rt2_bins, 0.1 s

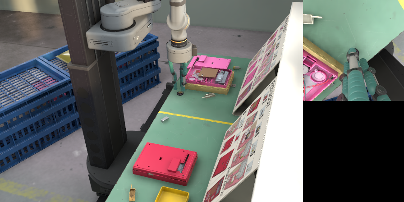R 346 -48 790, -1 0 -100, -4 -100 0, 24. Base. Camera 783 -1323 1650, -34 75 -57, 93 36 -7

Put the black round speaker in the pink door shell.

0 128 128 127 128 128 128 207 128 128 128
